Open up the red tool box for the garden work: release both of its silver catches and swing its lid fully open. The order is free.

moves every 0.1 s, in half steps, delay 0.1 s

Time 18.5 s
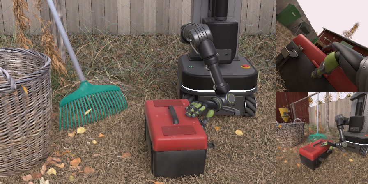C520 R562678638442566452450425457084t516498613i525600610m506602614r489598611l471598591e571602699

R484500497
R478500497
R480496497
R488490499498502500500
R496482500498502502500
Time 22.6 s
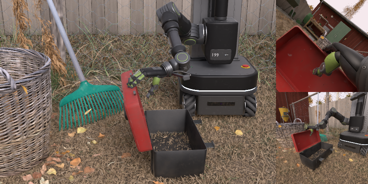C520 R500641632448583480421444474073t516506613i526595611m506595615r489595611l471593593e535581717

R464516494496508500500
R472512496498508500500m500499500
R478510499498506500500
R486508499m501500500
R490506497m500501500
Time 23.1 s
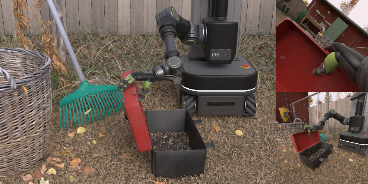C520 R492645631446582482420444481071t516506613i524593612m506593614r489595611l471593593e535585714

Ri501499500
Rm500501500
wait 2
Ri500498500
Ri500497500
Ri500497500
R502496500i500494501
Ri500493501
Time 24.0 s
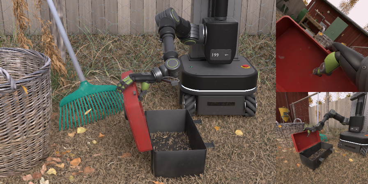C520 R491645631446582482420444481070t516506613i525590612m507594614r489595611l471593593e535585714

Ri500492501
Ri500492501
Ri500491501
hold
R502496500t500494500i500497500m500506500r500503500l500504498
R502492500t500492500i499500500m500508500r500505499l499505497
R502482500i499501500
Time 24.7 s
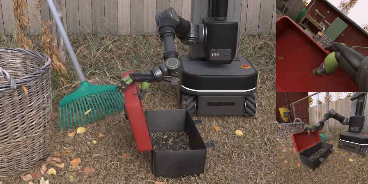C520 R490645631446582482420444481073t516503613i525587612m507597614r489598611l471595592e535585714

R504470502i500501500r500504499
R510458505i500506499
R518448507i501510498
R529438512i501510498
R539432514i501507498
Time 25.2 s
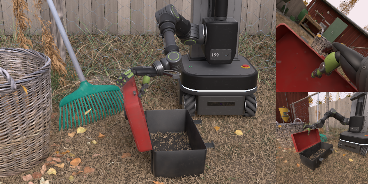C520 R493636631447582482420444481084t516498613i525596611m507602614r489602610l471595592e535579718

R543430516i500503499
R545430517
R541434514l500502499
R535446512
R527458510
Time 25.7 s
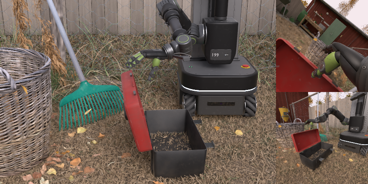C520 R503619635446582481420443481084t516498613i525599610m507602614r489602610l471596592e537571724

R518472507
R510482503
hold
R502496500
hold
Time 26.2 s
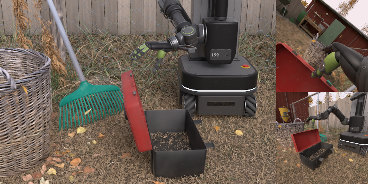C520 R507614636447582482420444481084t516498613i525599610m507602614r489602610l471597591e538570725

hold
hold
hold
hold
hold
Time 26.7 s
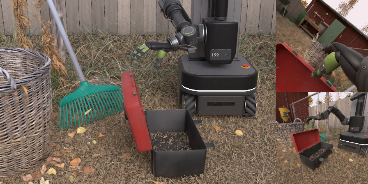C520 R507614636447582482420444481084t516498613i525599610m507602614r489602610l471597591e538570725

hold
hold
hold
hold
hold
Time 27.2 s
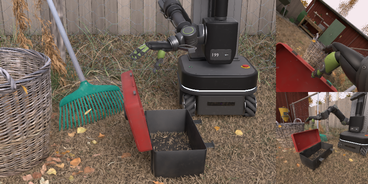C520 R507614636447582482420444481084t516498613i525599610m507602614r489602610l471597591e538570725

done
